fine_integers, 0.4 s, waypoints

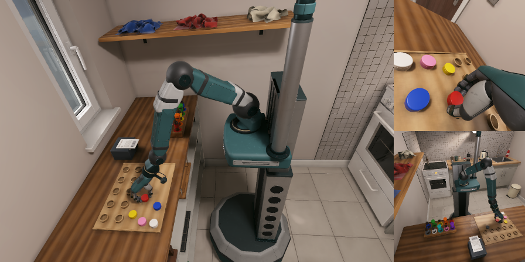R 519 277 29, 0 0 -100, 87 49 0, 30, tips 15 23 124, 21 68 126, 4 68 125. Base. Camera 118 817 870, 16 -76 -62, -99 -13 -10
51881,27698,2922,-15868,-27069,15,2980,1513,2292,12447,2123,6790,12556,424,6754,12521,0,0,0

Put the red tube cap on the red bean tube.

51306,22678,7121,-16895,-26481,15,1482,1581,2908,12335,2118,6378,12461,432,6571,12511,-1,-1,-5
